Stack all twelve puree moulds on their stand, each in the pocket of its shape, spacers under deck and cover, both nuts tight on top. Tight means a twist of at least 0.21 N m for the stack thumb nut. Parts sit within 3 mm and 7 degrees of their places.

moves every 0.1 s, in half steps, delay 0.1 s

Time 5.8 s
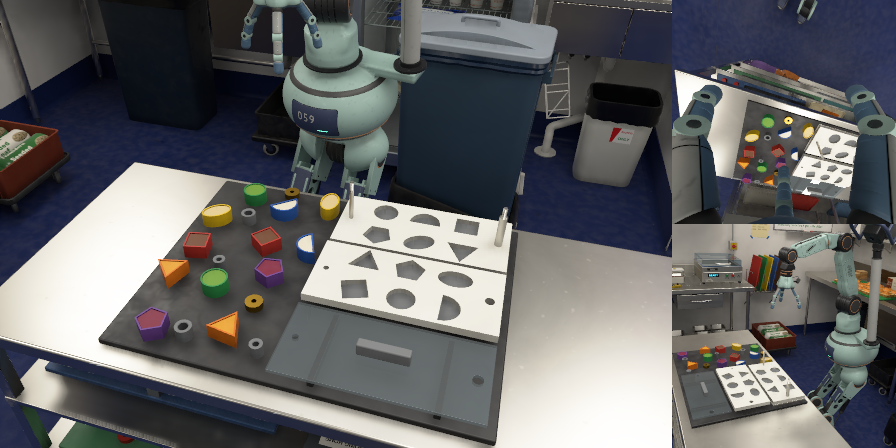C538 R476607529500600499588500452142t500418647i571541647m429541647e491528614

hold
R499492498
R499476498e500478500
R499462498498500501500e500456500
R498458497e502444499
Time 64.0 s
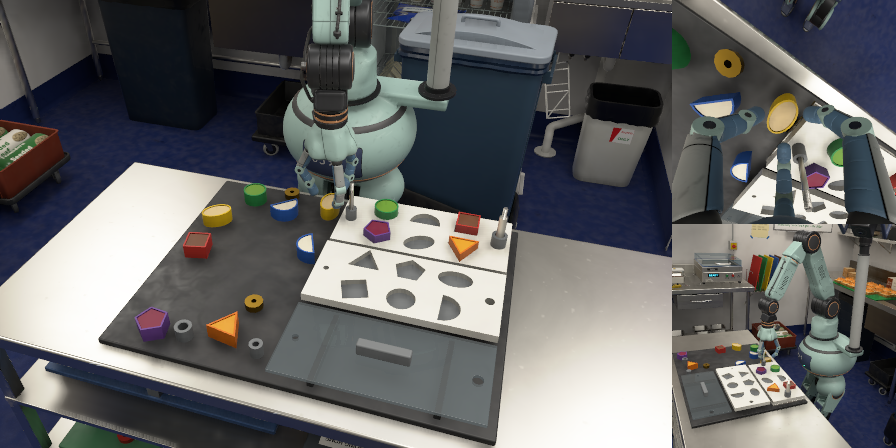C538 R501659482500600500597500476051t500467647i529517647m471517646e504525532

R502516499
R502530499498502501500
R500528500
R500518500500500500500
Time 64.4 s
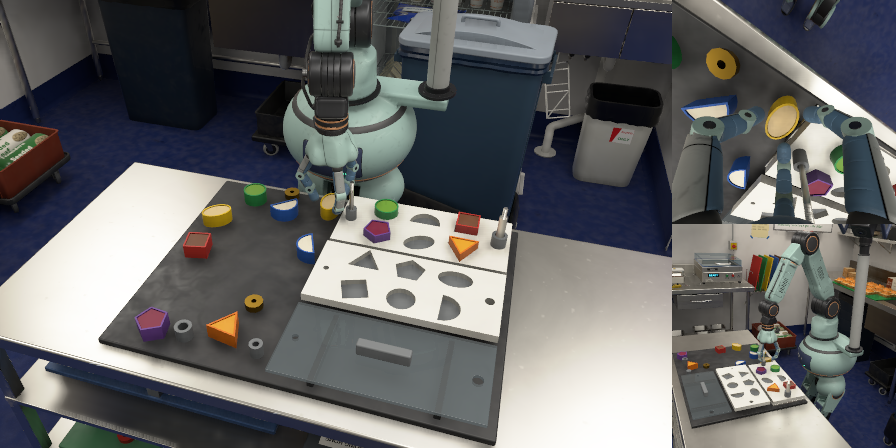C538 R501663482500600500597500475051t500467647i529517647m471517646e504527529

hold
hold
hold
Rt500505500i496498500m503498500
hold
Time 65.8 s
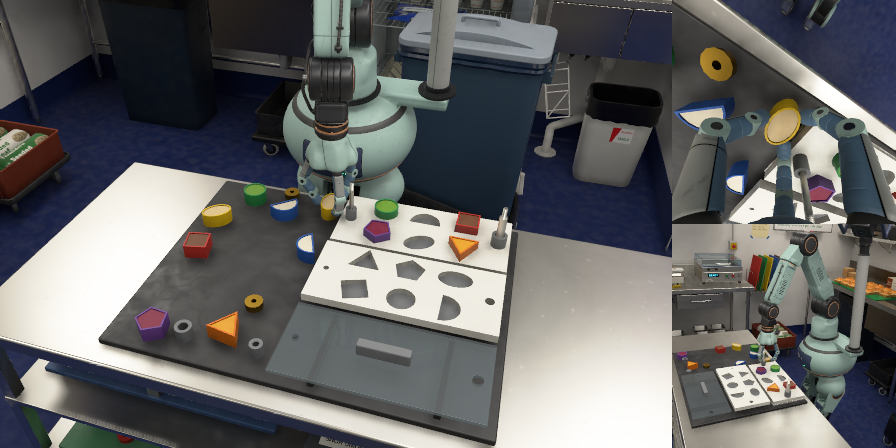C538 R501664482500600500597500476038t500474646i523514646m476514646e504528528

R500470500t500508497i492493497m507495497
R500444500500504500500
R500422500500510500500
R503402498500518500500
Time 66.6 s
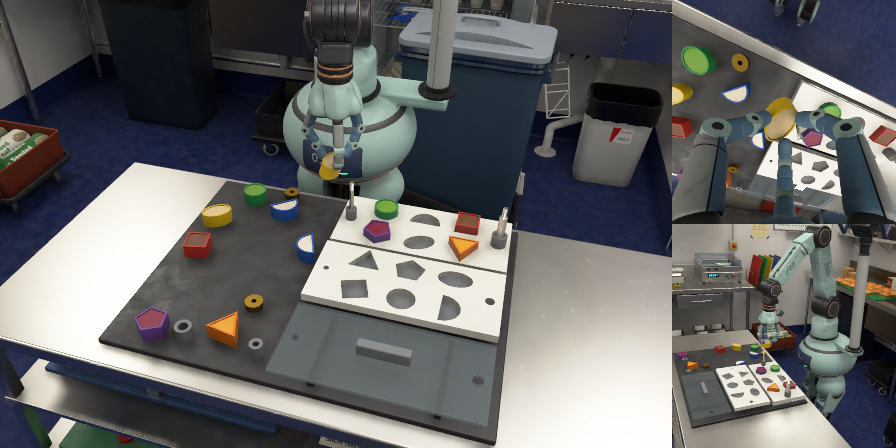C538 R506634479500600499587500452033t500475646i520512645m478514646e507519547

R591512425500562500500
R592538426500564500500t500509497m510492495
R591550428499564498500
R583558434499560498500
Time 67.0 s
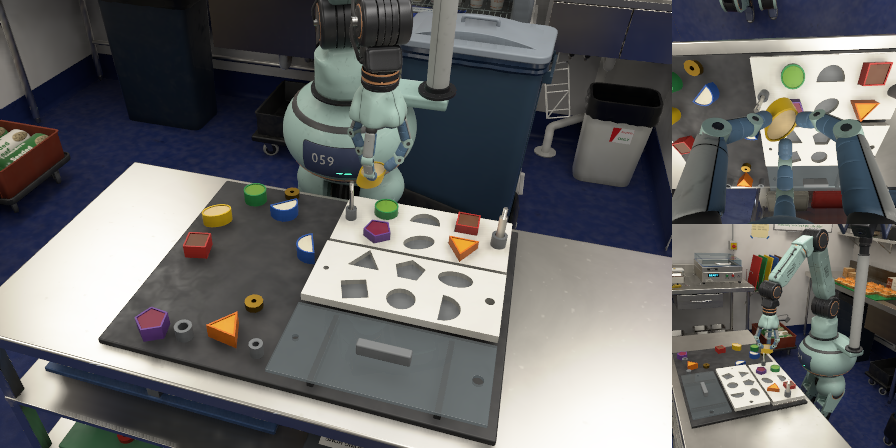C538 R525637463500600501556501417033t500476645i519513645m478514646e514526531

R572570442499554498500
R554574458499540498500
R532568476498522497500
R516554488498510497500
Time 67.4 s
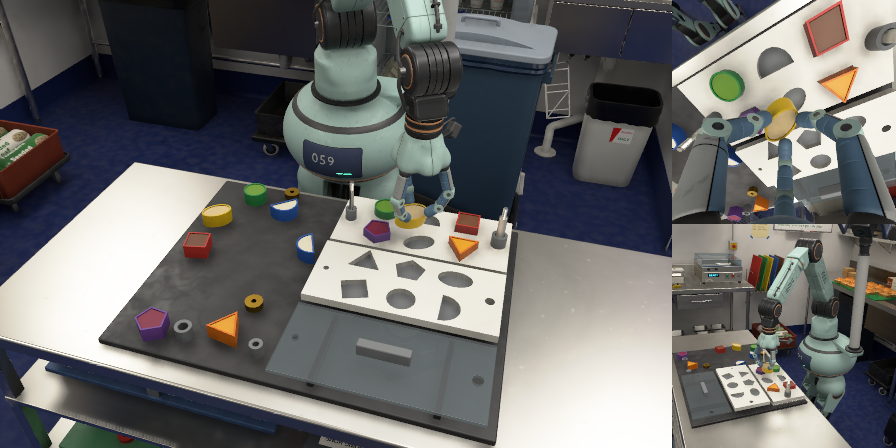C538 R539653452501600500524500403033t500476646i519513645m478514646e521536517

R504534495499504498500
R500518497
R500506500
hold
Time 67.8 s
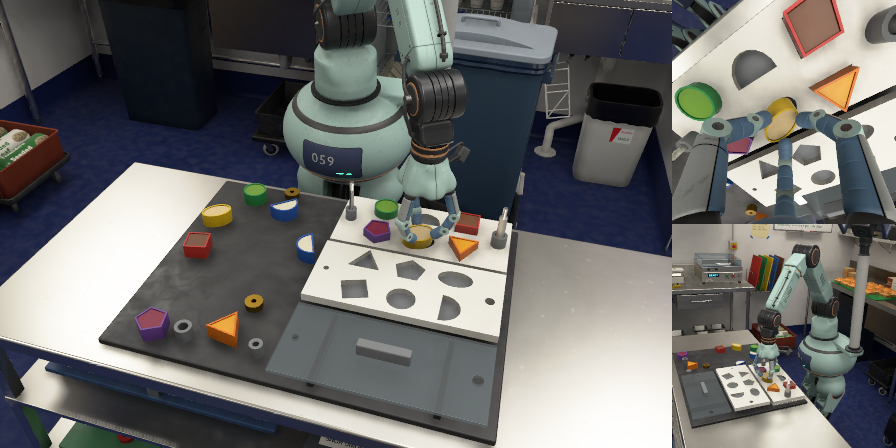C538 R540657451501600500522500402033t500476646i519513645m479515646e521538515

hold
hold
hold
R499498508475496491500
R498494514454492483500
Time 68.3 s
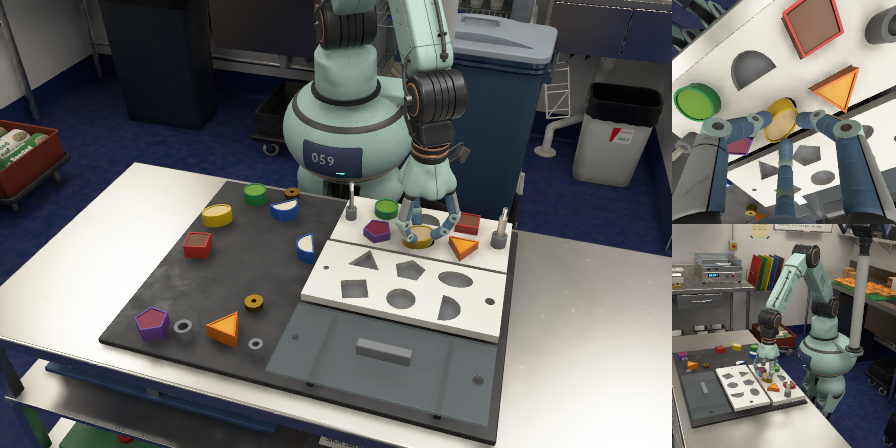C538 R541657451504600493523493403033t500476646i519513645m479515646e521536517

R497492515463494485500
R498498507
R500504497497500500500
R500506497
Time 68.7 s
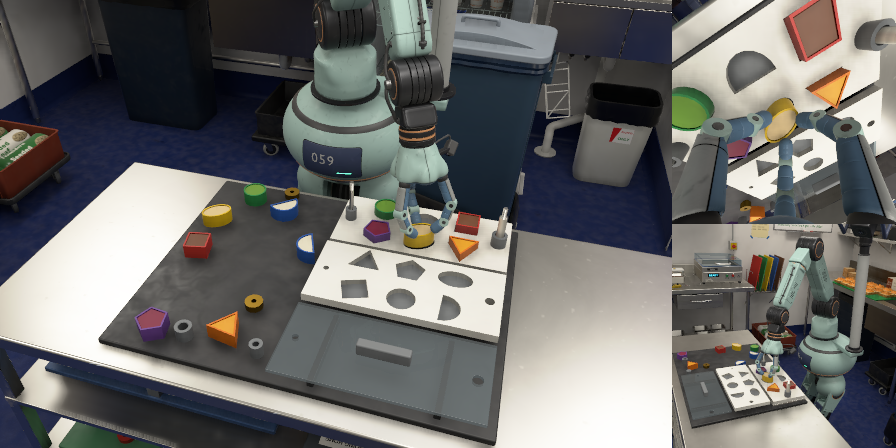C538 R540657452510597477524475406033t500476646i519513645m479515646e518532523

R501506502
R500508503
R500512500
R500512500
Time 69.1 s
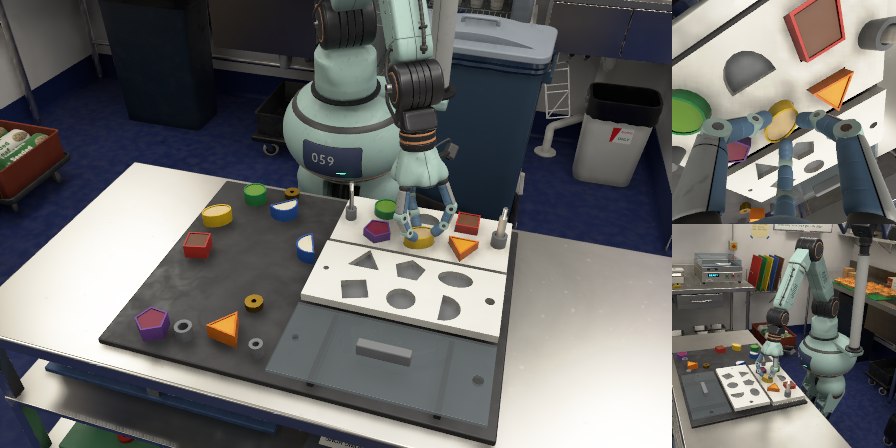C538 R540659452510597477524475406033t500476646i519513645m479515646e519532522

R500508500
hold
hold
R500502500500498500500t500507497i493494496m508492496
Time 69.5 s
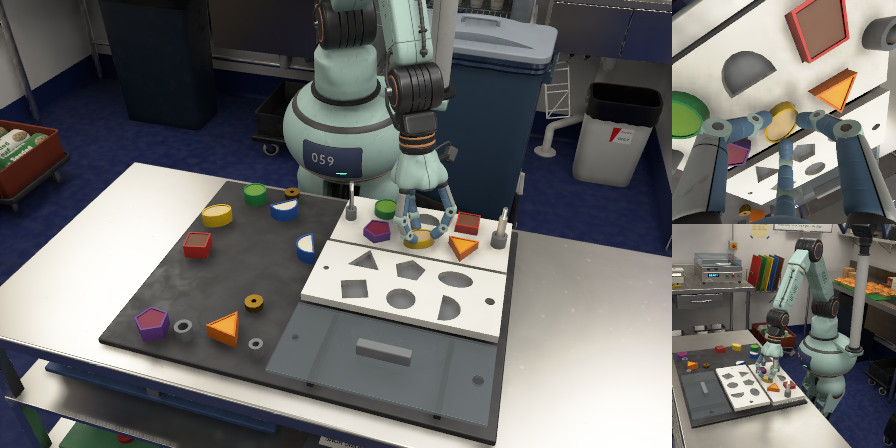C538 R540659452510597477524475406033t500476646i519513645m479515645e519533521

R500502500500496500500t500500499i500498499m501496499
R500500500503496500500t500492501i508503501m494501501
R500498500503496500500t500490501i511504501m491502501
R500486500500496500500t500491501m490503501
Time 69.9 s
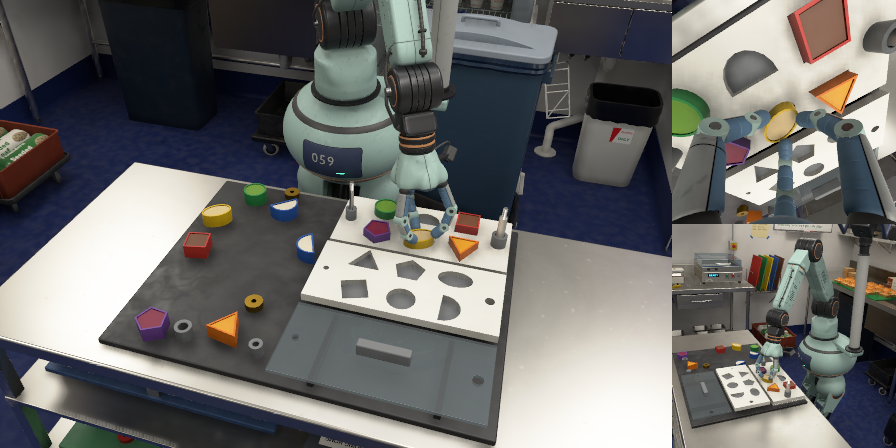C538 R540659452511597478527476407046t500468646i526515646m473516646e519533521

R498472501i506503501m494502501
R494456502500498500500t500499500m498501500
R488442504
R465432514504498502500
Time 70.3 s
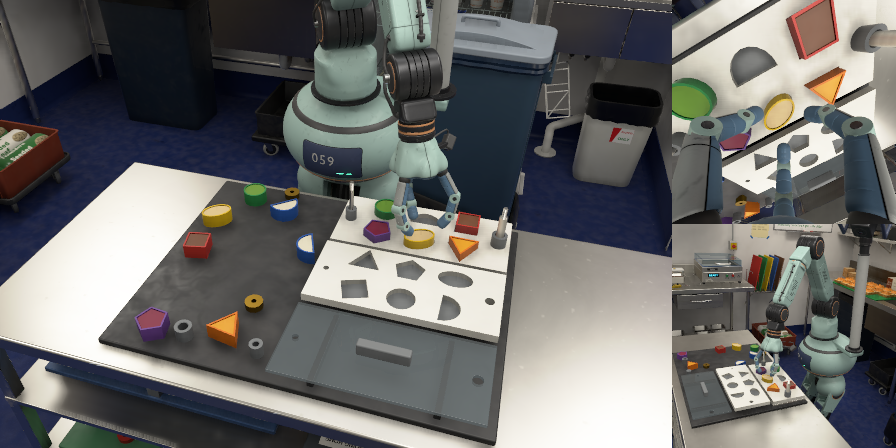C538 R539650453511597478528475407053t500465646i530517647m470517646e517529527

R440430526508496504500
R414444536509494505500
R396464542510494507500
R387484544512494509500
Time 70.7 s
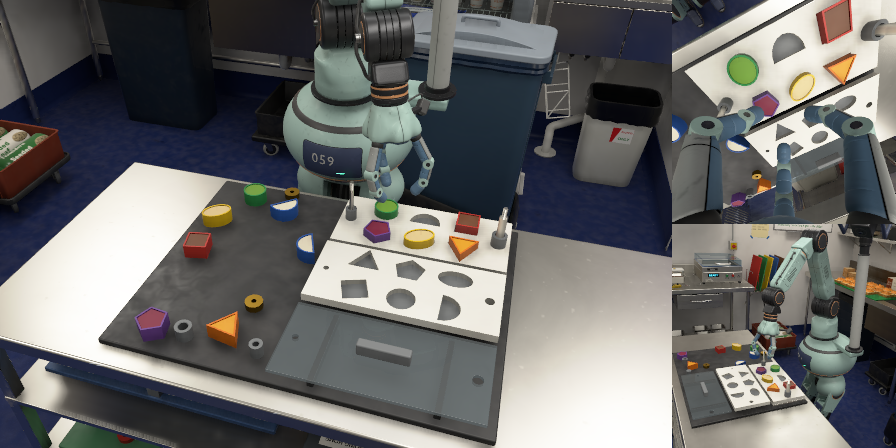C538 R522638460508598484533482407053t500466646i530517647m470517646e510523538

R386498545513494507500
R387508547513494507500
R387520547513494507500
R393536545512494509500
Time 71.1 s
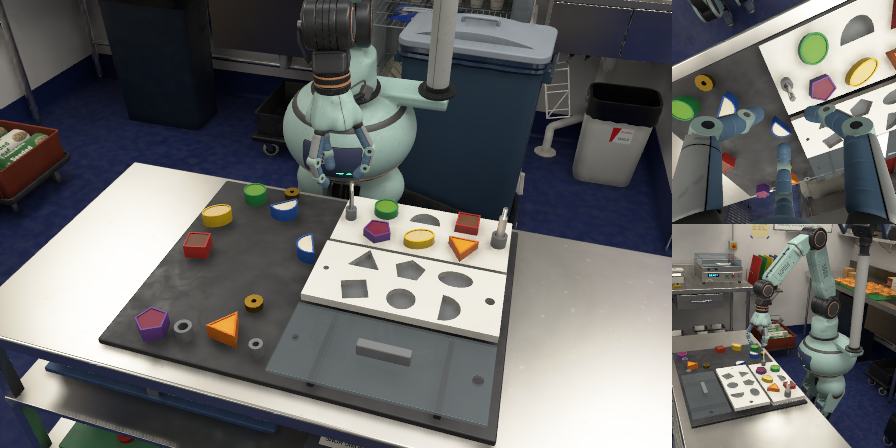C538 R494640472504600494538493408053t500466646i530517647m470517646e503521541

R402552540510494507500
R423566531509496505500
R449570519506498505500
R473560511
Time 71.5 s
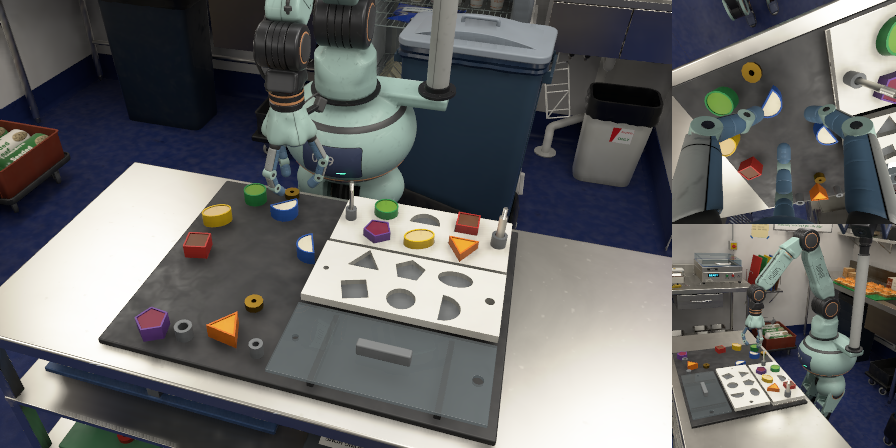C538 R480654478501600500541499409053t500466646i530517647m470517646e497525534

R489544506
R497526502
R498514501
hold
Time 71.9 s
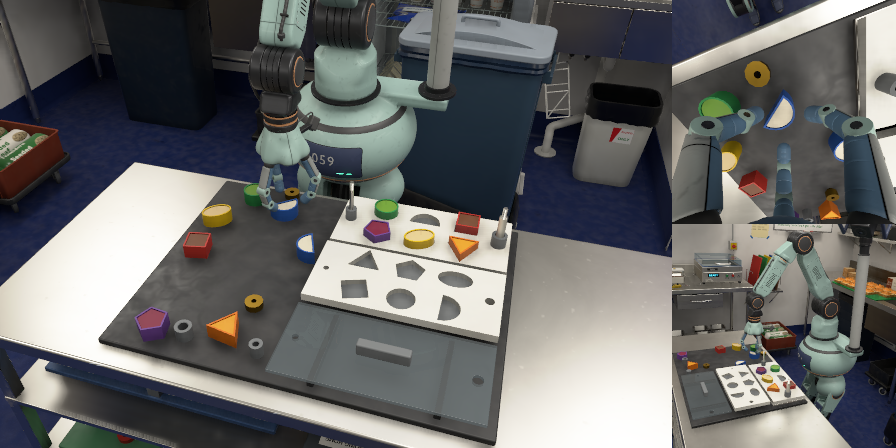C538 R479659478500600500541500409053t500466646i530517647m470517646e495528530

R500502500
hold
hold
R500514500i499500500
R500528500500502500500t500503499i495497499m505498499
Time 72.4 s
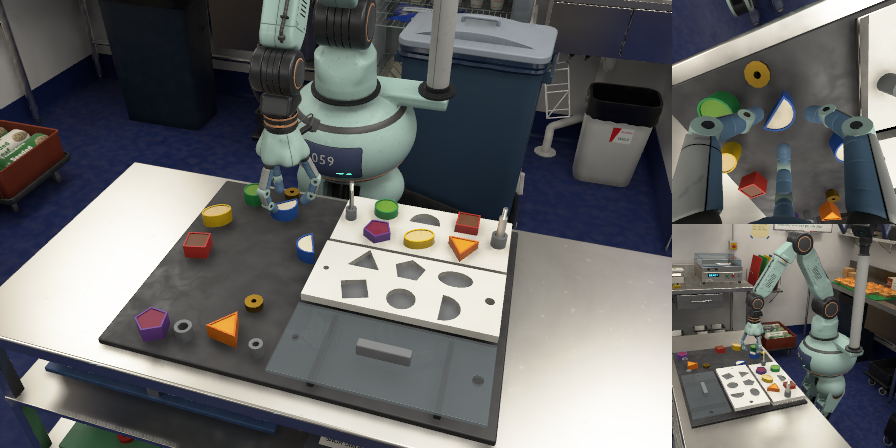C538 R479660478500600500541500409053t500466646i530517647m470517646e495528529

R499526498t500503500i497498500m503499500
R500516500t500504499i495497499m505497499
R500508500t500501501i500500501m500500501
Rt500503500i495497499m504497499
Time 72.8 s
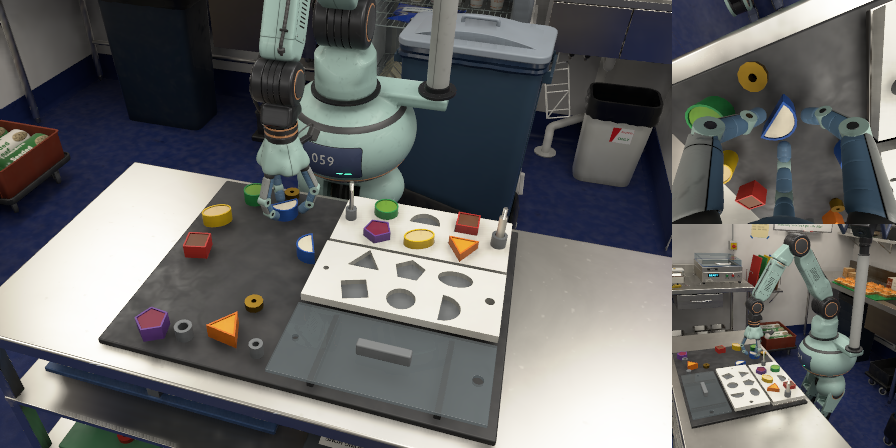C538 R479664478500600500540500408045t500469646i526515646m474515646e494530526

Rt500499501i501501501m499501501
hold
Rt500504500i497498500m503498500
Rm504498500
Rt500505500i495497500m504497500
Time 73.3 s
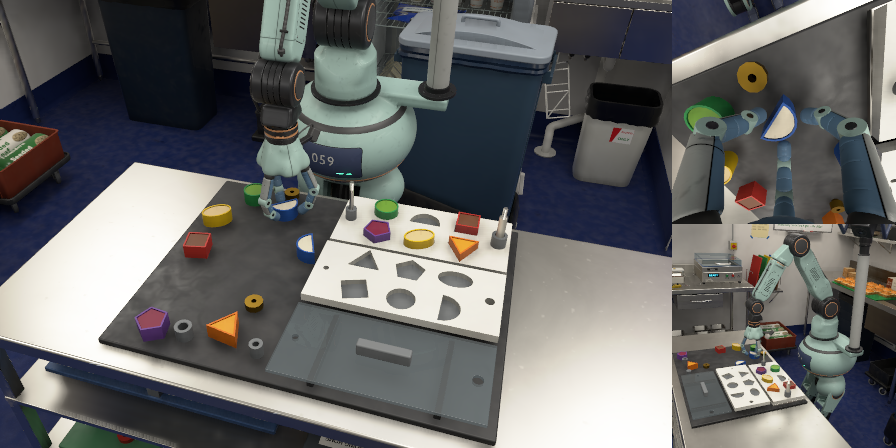C538 R479664478500600500540500408042t500471647i524514647m475515646e494530526

Rt500505500i496498500m504498500
Rt500504500i496498500m504498500
Rt500505500i498499500m504498500
Rt500501500m500499500
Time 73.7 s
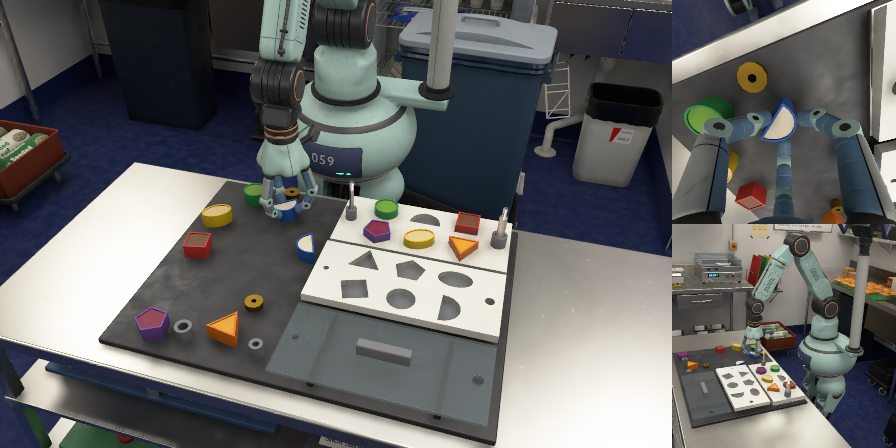C538 R479664478500600500540500408032t500476647i521512647m480512647e494530526

Rt500505498i494496497m505497498
Rt500509496i488493494m510494495
Rt500512495i485491493m514492493
R500496500
R503478500i488491494m512492494
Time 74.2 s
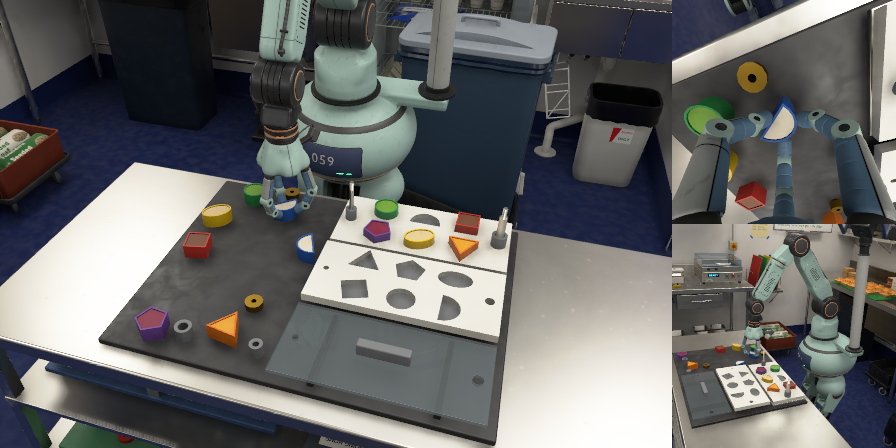C538 R479664478500600500540500408029t500477647i519512646m481512646e494530526

R504454499500496500500
R513428497500476500500
R528410496500454500500
R546410495500436500500
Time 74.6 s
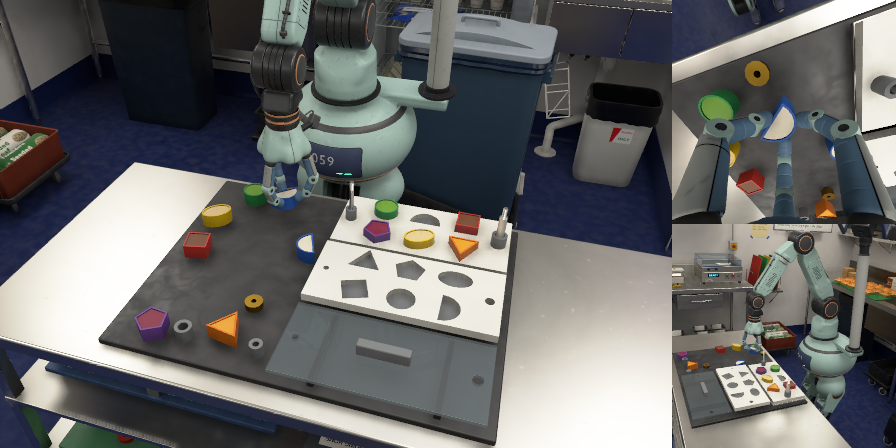C538 R482649478500600499555499417028t500476647i517512646m483512645e498524536

R562424492500424500500m508491495
R573444489500420500500i494490496m505490497
R580462489500418500500
R583480489500418500500
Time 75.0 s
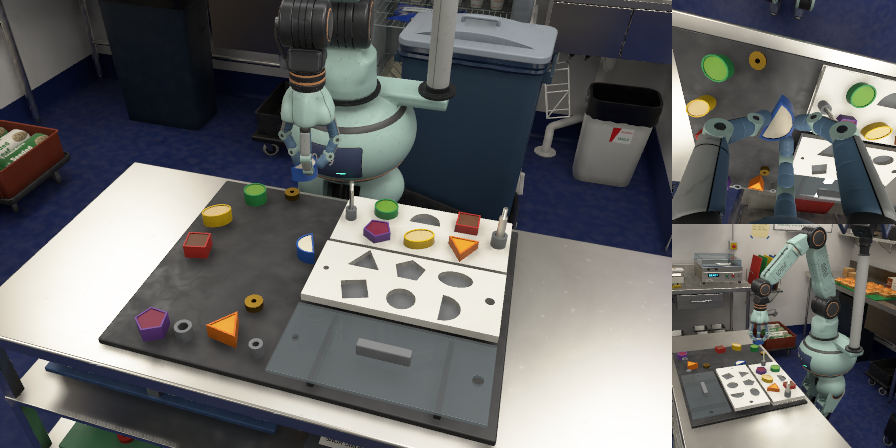C538 R495637476499600499589500455027t500475647i515512645m484512645e504520545

R583492489502418499500i495489496m505490496
R584500488502418499500
R584506488500418500500
R585510490500418500500i496490497m503490497
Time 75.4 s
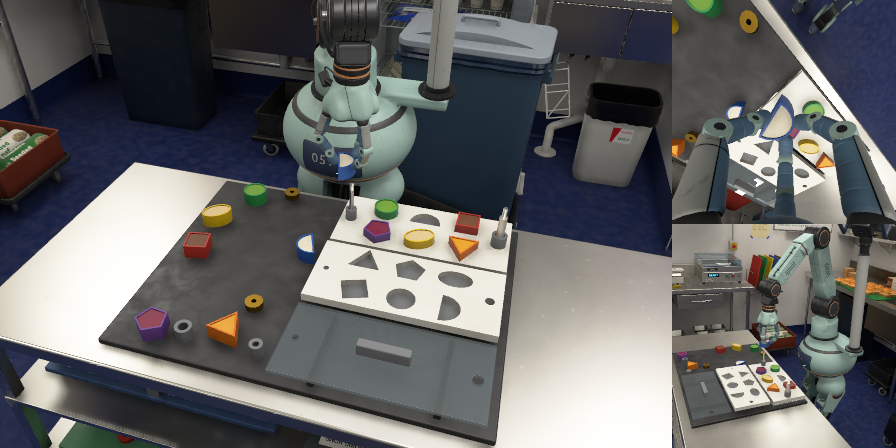C538 R514636474499600499599501515027t500475647i515511645m485511645e509521543

R584516491500420500500
R583522489499418498500
R580532489499418498500t500514494i497490497m503490497
R574546491500422500500
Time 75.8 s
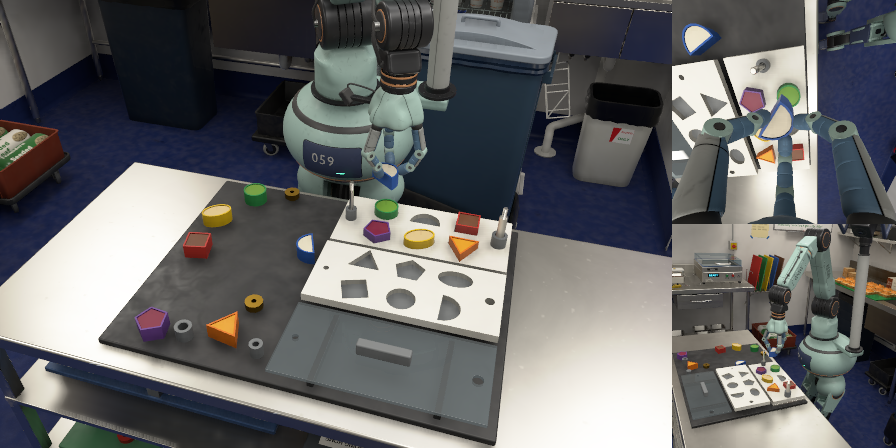C538 R532640471499600498571502570027t500474647i515511645m484511645e516523537

R564558491500430500500
R546562495499448498500t500515494i498490497m502490497
R528562496499468498500
R512546499
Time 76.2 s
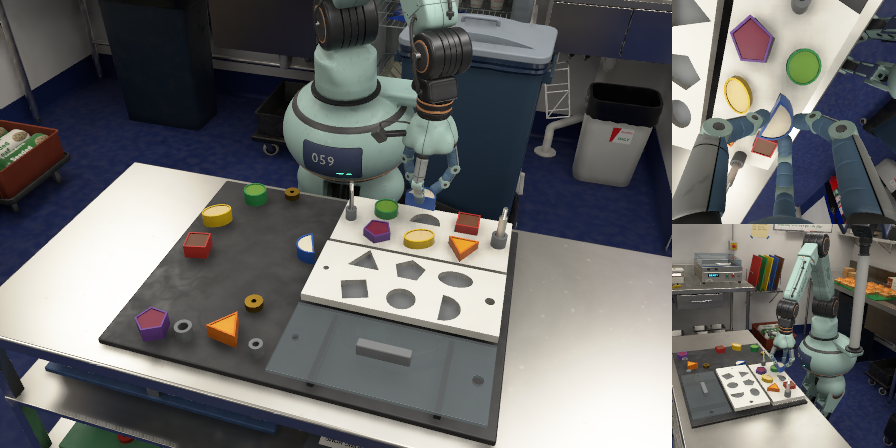C538 R545654470499600498531502595027t500474647i516510645m484510645e522529527

R504528499500496500500
R501512502
hold
hold
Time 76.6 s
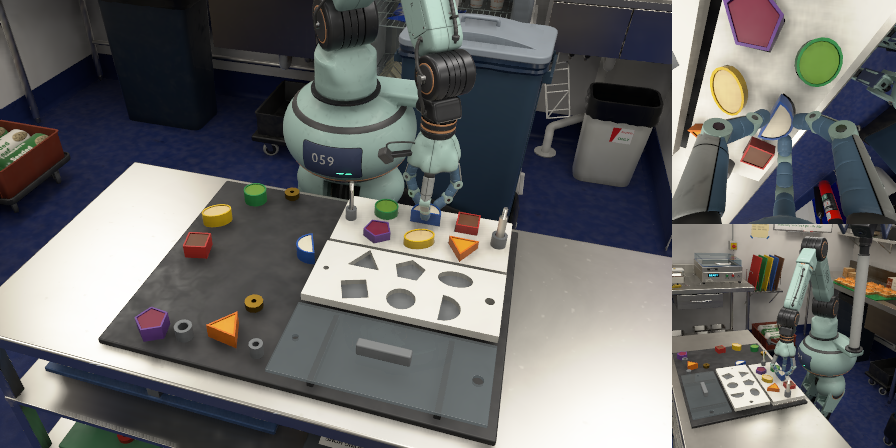C538 R546658470499600498529502596027t500474647i516510645m484510645e523531525

hold
hold
R502500503496500501500
R502498506493500500500
R502500506
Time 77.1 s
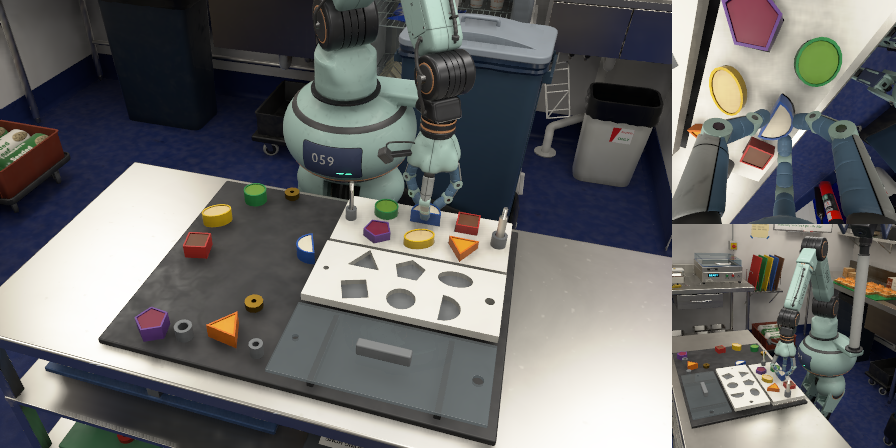C538 R546658470499600495529505595027t500474647i516510645m484510645e523530526

R500502503498500501500
hold
R500504500
R500508500
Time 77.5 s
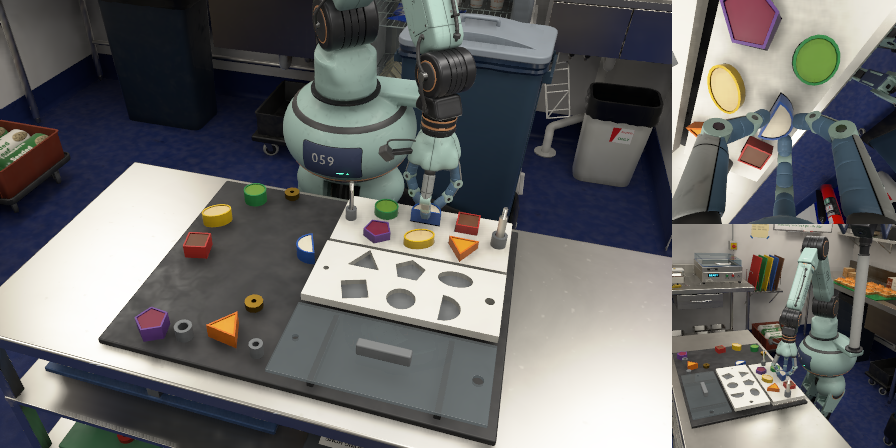C538 R546658471498600495529506595027t500474647i516510645m484510645e524530526

R500510500
R500512500
R500512500
hold
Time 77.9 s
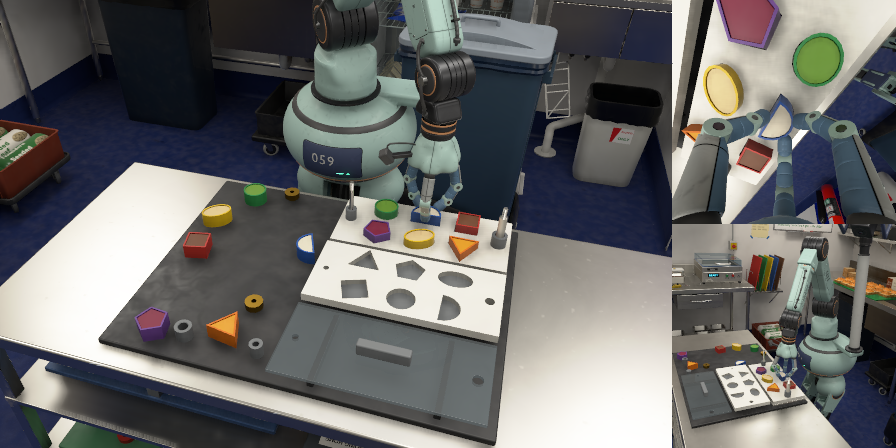C538 R546661471498600495529506595027t500474647i516510645m484510645e524531525

hold
hold
Rt500512495i498495498m502495498
R500500500500504500500t500504499i500497500m500498500
Rt500499500i501500500m499500500
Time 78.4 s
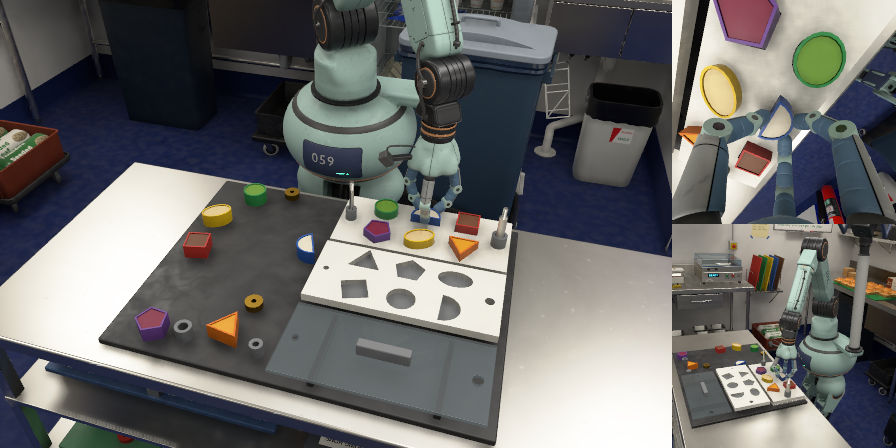C538 R546661471498600495530506595027t500474647i516511645m484511645e524531525

R500496500500504500500t500497500i503501500m497501500
R500486500500504500500t500495500i505502500m495502500
R500476500t500495499i510504500m492504500
R500482500500502500500t500498499i508504501m493503501
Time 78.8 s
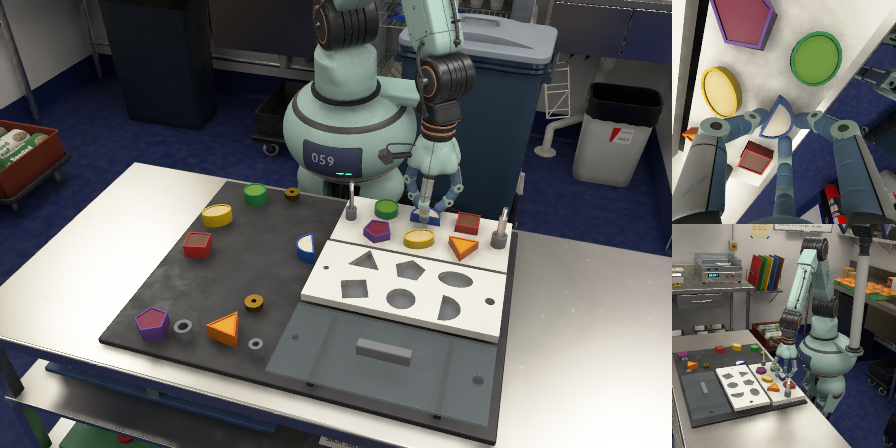C538 R546658471498600495533506594037t500469647i520513645m480513645e524530526

Rt500501499
Rt500502500i502501501m497501501
hold
R499498498t500494500i506503500m493504500
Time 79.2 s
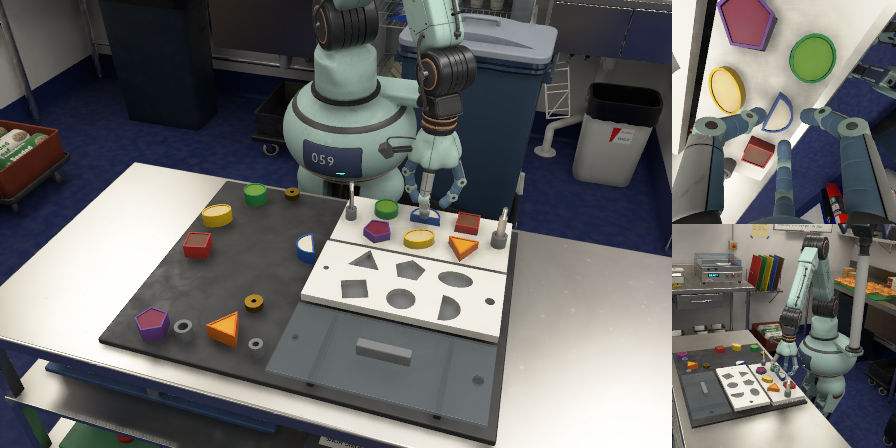C538 R546657471498600495533506594045t500469647i526515647m474515646e524530527

R495486486500510500500t500482500i517509500m483509500
R491476472499524498500t500471500i526515500m474515500
R488480461500542497500t500470500i527516500m473515500
R486488455502556496500m481511500
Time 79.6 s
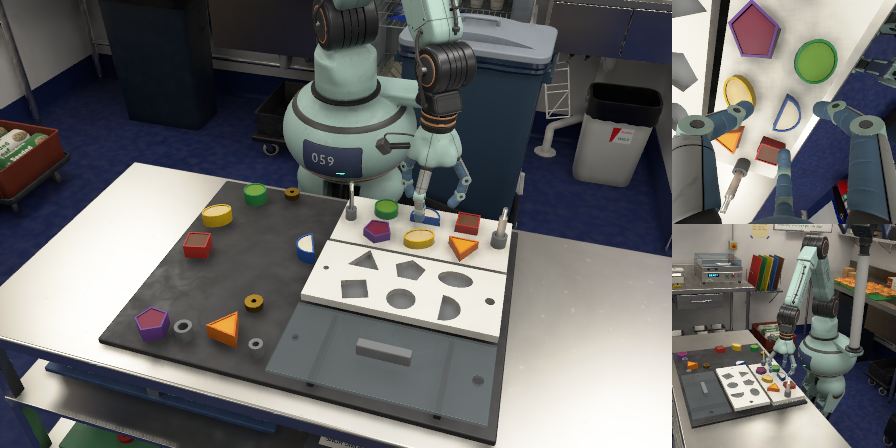C538 R544654465499600495550505587097t500442647i548528647m452528647e522530526

R486492453502568496500
R486494453503576498500
R485498454503580498500
R486500455502578499500i501500500
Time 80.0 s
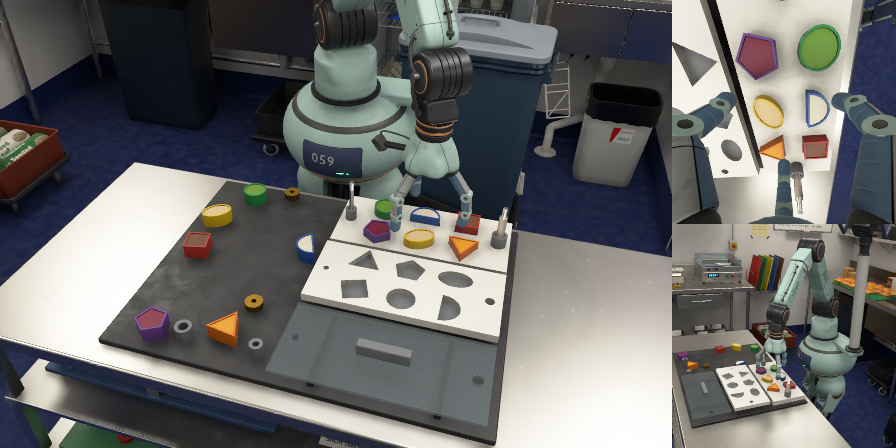C538 R541652455499600498588501548118t500433647i558534647m442533647e521534520

R485500454502580499500
R486500453502580499500
R486502453502580499500
R485502454503580500500
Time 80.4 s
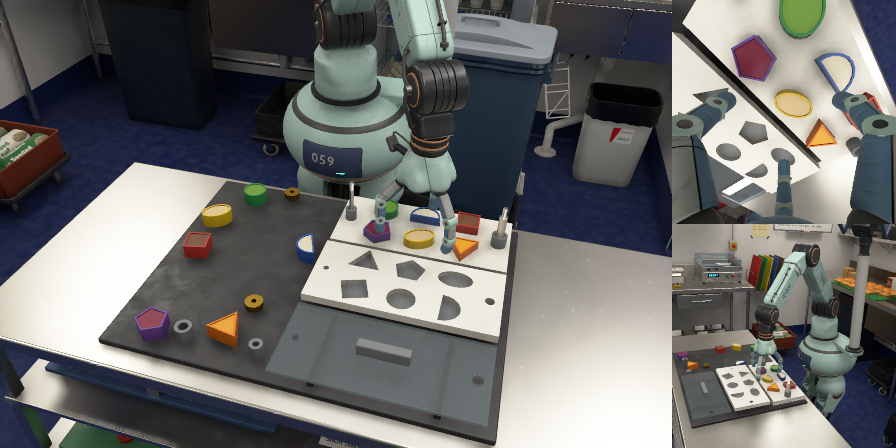C538 R538652445500600500599500490118t500433647i558534647m442534647e520539514

R485502454503580500500
R485502454503578500500
R486504453503578500500
R487504454503580500500
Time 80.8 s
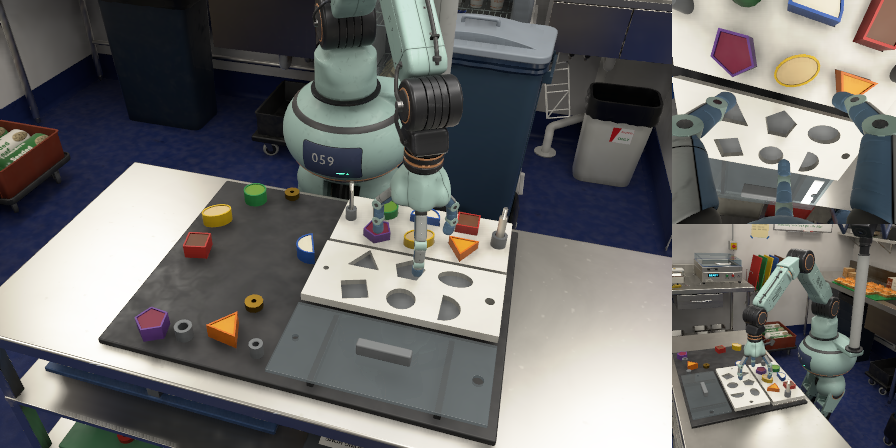C538 R534653434501600503571501430118t500433647i558534647m442534647e519546507

R486504453504582502500
R485504454504580502500
R485506454502578503500
R485506454504578505500
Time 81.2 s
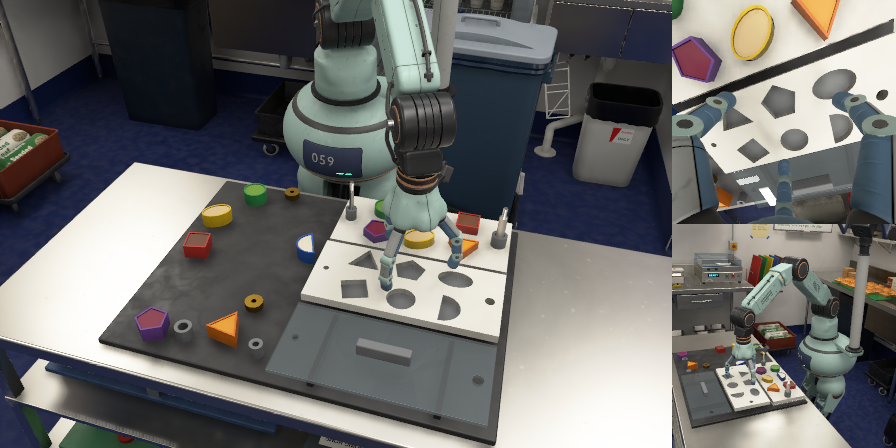C538 R531654424502600506518505402118t500433647i558534647m442534647e518554500

R486506455505572504500
R486508455502562503500
R488510459502546503500
R489512466501532502500
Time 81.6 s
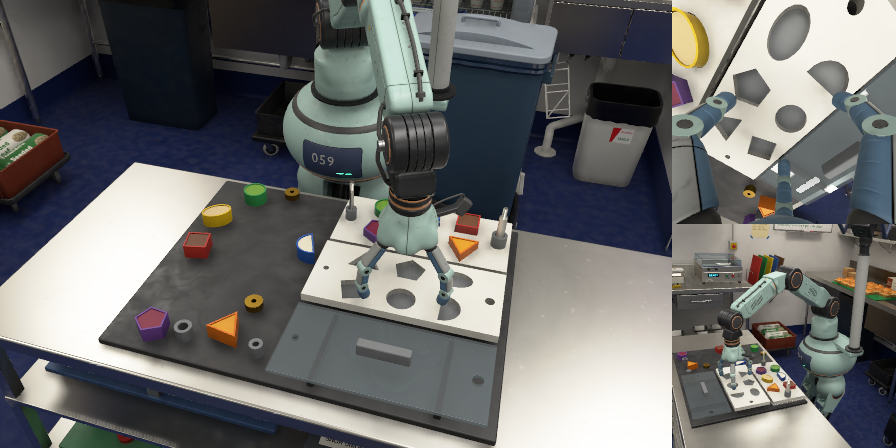C538 R528655416503600508479508403118t500433647i558534647m442534647e517565493

R493512478500518500500
R496508488500508500500
hold
R502502499498500501500
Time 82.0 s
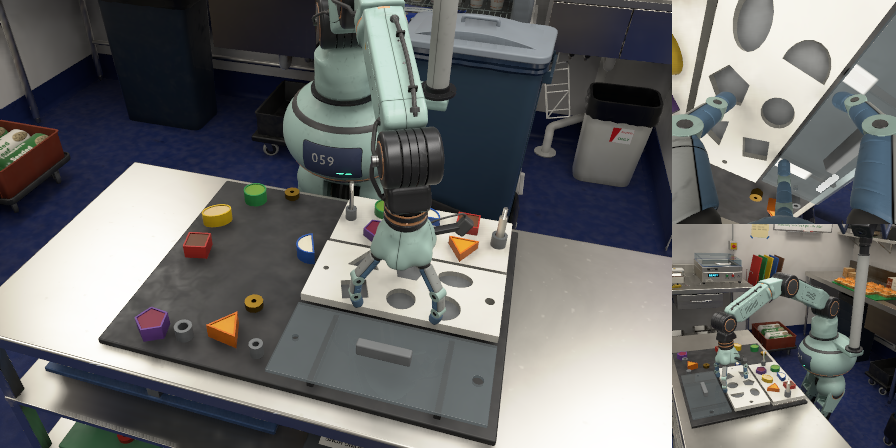C538 R527657412503600508471509405118t500433647i558534647m442534647e517570490

R502500499
R500500500500500500500
hold
R500502500
R501510502
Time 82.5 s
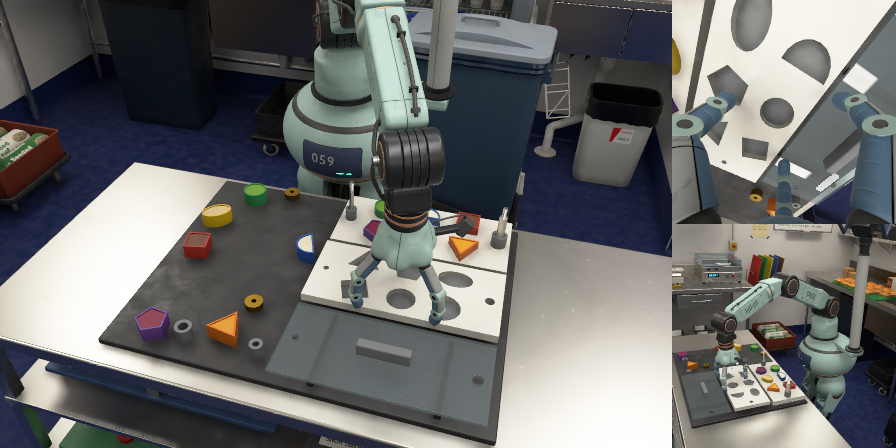C538 R527657412503600508470508405118t500433647i558534647m442534647e517570490

R500520503500500503500
R500522503
R501518502
R502510506
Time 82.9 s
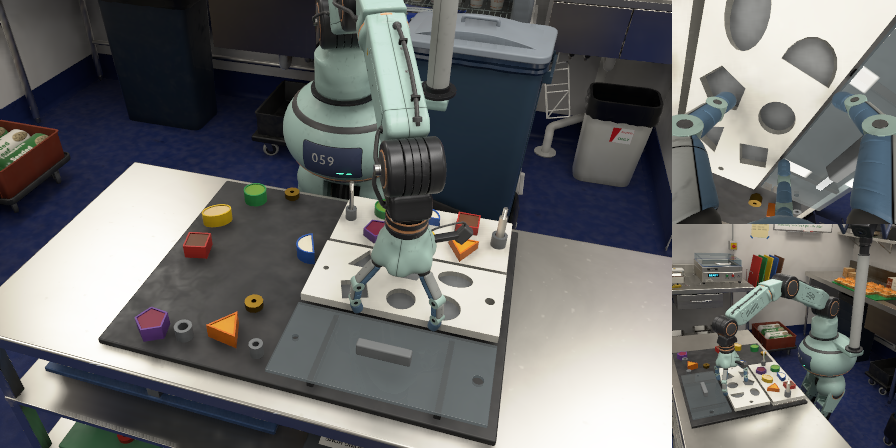C538 R527662413502600508470508405118t500433647i558534647m442534647e517571490

R503504510
R504500512
R503500510
R502502506
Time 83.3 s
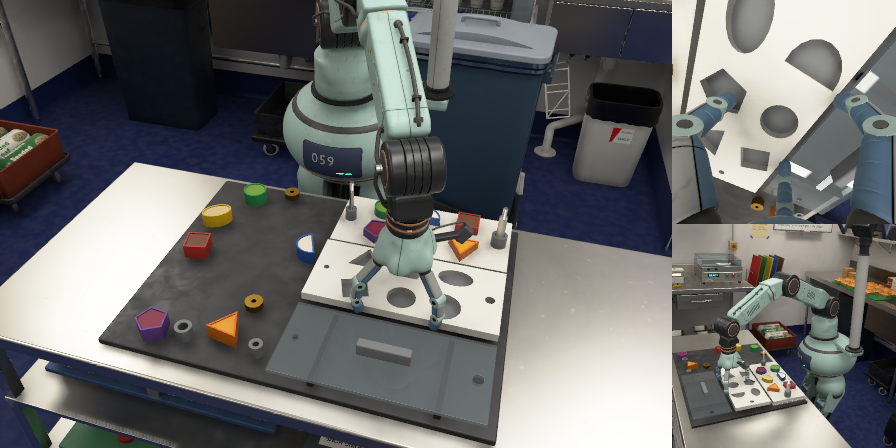C538 R528662415502600507470508405119t500433647i558535647m442535647e517568491

R501504502
R499508498i500498500m499498500
R498514497
R499514498i500499500m500499500
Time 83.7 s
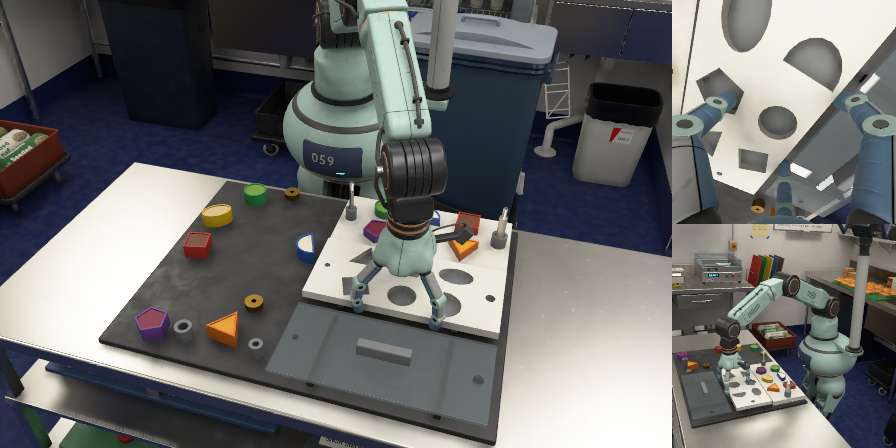C538 R528664415502600507470508405119t500433647i559533647m441533647e517569491

R500512500
R500506500
Ri500501500
hold
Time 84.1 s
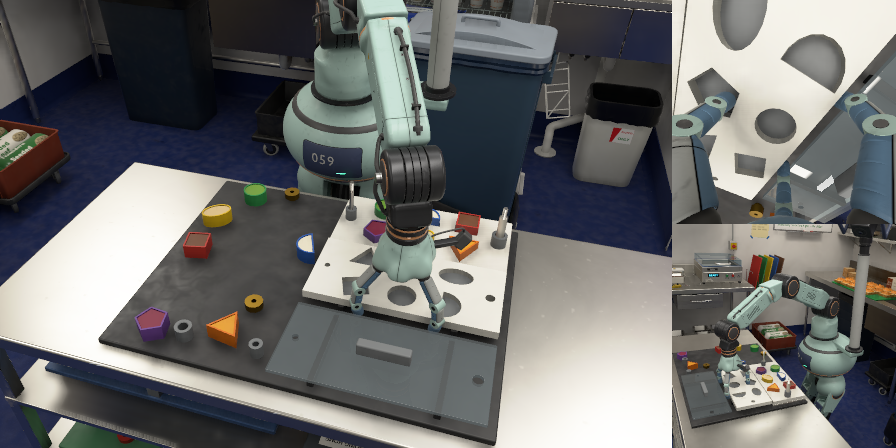C538 R528665415502600508470508405119t500433647i559534647m441533647e517570490

hold
Rt500505500i496498500m505498500
hold
Ri496497500m505498500
Rt500504500i500499500m505497500
Rt500499500
Rm505496500
Rm505496500
Rm505496500
Rm505496500
Rm505496500
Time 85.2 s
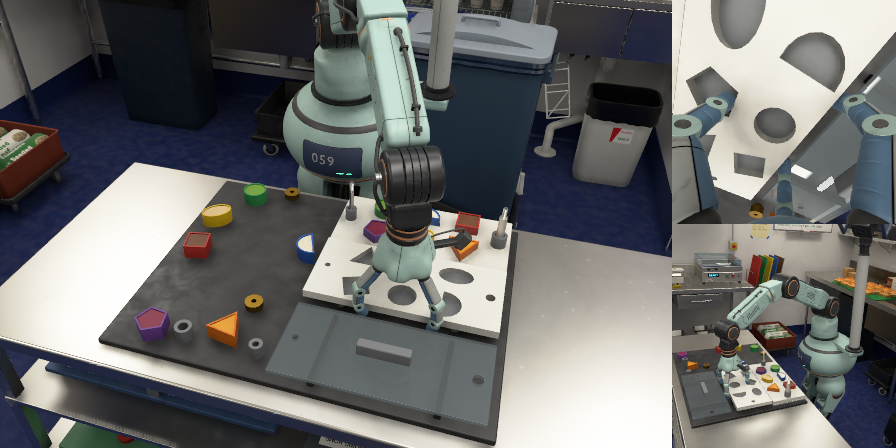C538 R528665415502600508470508405111t500433646i556532646m450530646e517570490

hold
Rm505496500
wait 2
Rt500508501i494497501m506496501
Rt500519501i481489501m518488499
Rt500529499i469482497m530481494
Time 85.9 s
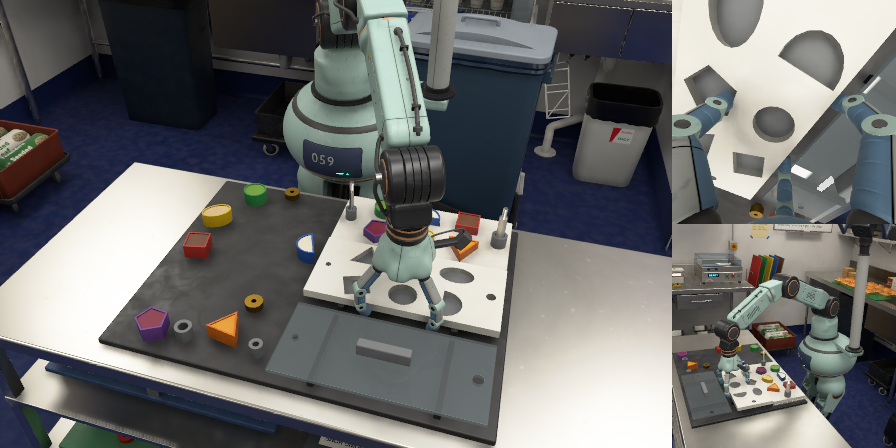C538 R528665415502600508470508405104t500434646i551529647m454529646e517570490

Rt500532498i469482495m532478492
Rt500536497i474481494m528476491
Ri485481495m521476492
Rt500535497i493481497m518473492
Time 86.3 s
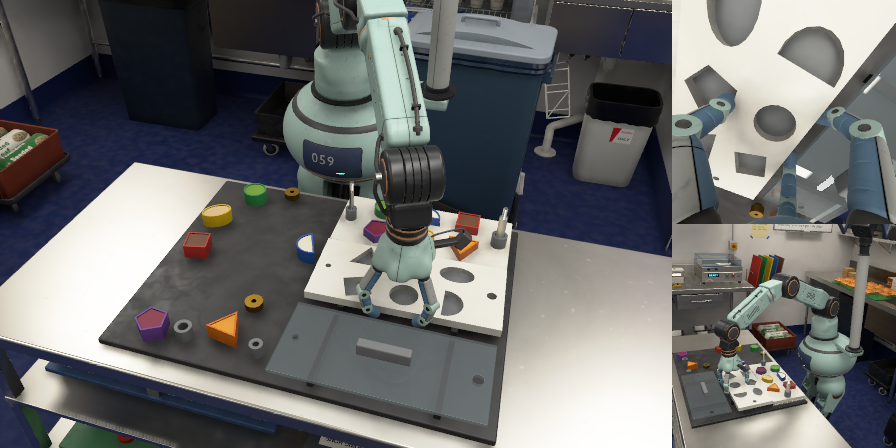C538 R528665415502600507470508405085t500435646i532527646m468529645e517570490

Ri495479497m516472492
Rm515471492
R500500500
R500496500i496479497m513470493
R500494500
R500488500i498479497m512470493
R501484502
R501482502i500479497m510469492
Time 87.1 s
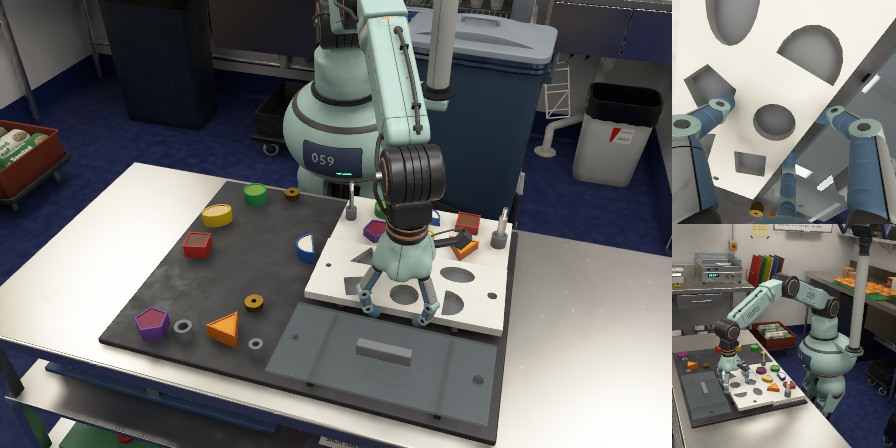C538 R528663414502600507470507405085t500434646i534526646m467527646e517569491

R501484502
R498486501i501478497m510469493
R498490501
Ri501479497m509470493
